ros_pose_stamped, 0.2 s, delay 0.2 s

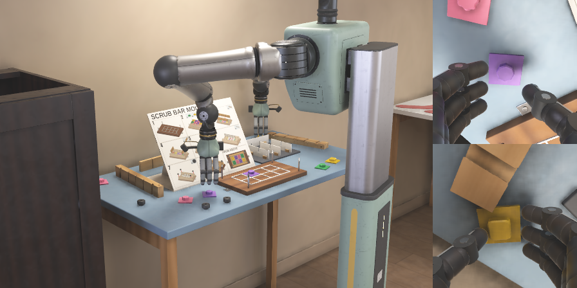R 608 -567 870, 0 0 -100, -51 86 0, 34, tips 0 -27 145, 23 26 146, 0 25 146, -23 26 146. L 408 167 907, 0 -1 -100, 62 -78 1, 35, tips 0 27 145, 23 -25 147, 0 -25 147, -23 -26 147. Base. Camera -744 1868 1638, 53 -80 -28, -84 -55 -1
right_pose: {position: {x: 0.6083, y: -0.5667, z: 0.8703}, orientation: {x: 0.262, y: -0.965, z: 0.002, w: 0.001}}
right_gripper: {position: 0.0343}
right_thumb: {thumb_x: 0.0000, thumb_y: -0.0270, thumb_z: 0.1448}
right_index: {index_x: 0.0230, index_y: 0.0258, index_z: 0.1463}
right_middle: {middle_x: 0.0000, middle_y: 0.0250, middle_z: 0.1462}
right_ring: {ring_x: -0.0230, ring_y: 0.0258, ring_z: 0.1464}
left_pose: {position: {x: 0.4079, y: 0.1670, z: 0.9069}, orientation: {x: 0.944, y: 0.331, z: -0.002, w: 0.004}}
left_gripper: {position: 0.0349}
left_thumb: {thumb_x: 0.0000, thumb_y: 0.0273, thumb_z: 0.1448}
left_index: {index_x: 0.0230, index_y: -0.0253, index_z: 0.1469}
left_middle: {middle_x: 0.0000, middle_y: -0.0253, middle_z: 0.1469}
left_ring: {ring_x: -0.0230, ring_y: -0.0258, ring_z: 0.1467}
base: {forward: 0.0000, left: 0.0000, turn_left: 0.000}

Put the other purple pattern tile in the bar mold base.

right_pose: {position: {x: 0.6085, y: -0.5686, z: 0.8585}, orientation: {x: 0.261, y: -0.965, z: 0.004, w: -0.001}}
right_gripper: {position: 0.0346}
right_thumb: {thumb_x: 0.0000, thumb_y: -0.0275, thumb_z: 0.1449}
right_index: {index_x: 0.0230, index_y: 0.0258, index_z: 0.1462}
right_middle: {middle_x: 0.0000, middle_y: 0.0251, middle_z: 0.1461}
right_ring: {ring_x: -0.0230, ring_y: 0.0261, ring_z: 0.1463}
left_pose: {position: {x: 0.4064, y: 0.1665, z: 0.9077}, orientation: {x: 0.944, y: 0.331, z: -0.003, w: 0.004}}
left_gripper: {position: 0.0352}
left_thumb: {thumb_x: 0.0000, thumb_y: 0.0277, thumb_z: 0.1453}
left_index: {index_x: 0.0230, index_y: -0.0256, index_z: 0.1471}
left_middle: {middle_x: 0.0000, middle_y: -0.0257, middle_z: 0.1472}
left_ring: {ring_x: -0.0230, ring_y: -0.0256, ring_z: 0.1468}
base: {forward: 0.0001, left: -0.0001, turn_left: 0.000}
